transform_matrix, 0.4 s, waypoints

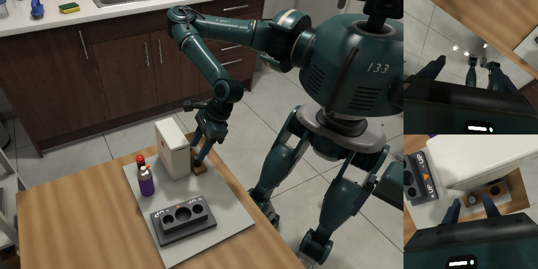R 402 -250 93, 36 -19 -91, -47 -88 0, 50. L 425 231 250, 0 0 -100, 0 -100 0, 110. Base. Camera 834 153 705, -54 -49 -68, -67 74 1
right matrix: 0.806 -0.470 0.359 0.402 -0.428 -0.883 -0.195 -0.250 0.408 0.003 -0.913 0.093; gripper: 0.050
left matrix: 1.000 0.002 0.000 0.425 0.002 -1.000 -0.001 0.231 0.000 0.001 -1.000 0.250; gripper: 0.110
base: 0.000 0.000 0.000

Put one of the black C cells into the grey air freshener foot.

right matrix: 0.802 -0.472 0.365 0.403 -0.427 -0.881 -0.202 -0.250 0.417 0.007 -0.909 0.067
